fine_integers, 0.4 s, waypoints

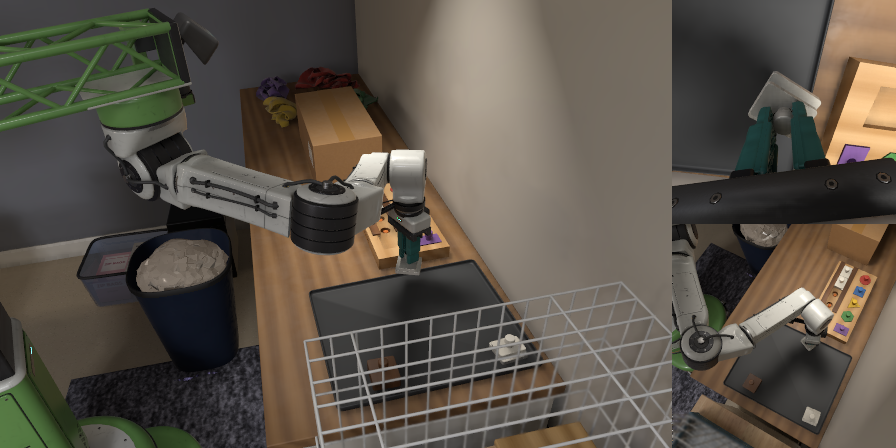R 785 -163 98, 0 0 -100, 0 100 0, 18. Base. Camera 213 -927 852, 38 73 -57, 86 -50 -7
78490,-16257,9801,-41,31397,-62,1844,0,0,0

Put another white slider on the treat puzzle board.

82971,-2912,8905,-6588,30659,45,44,-3,1,1
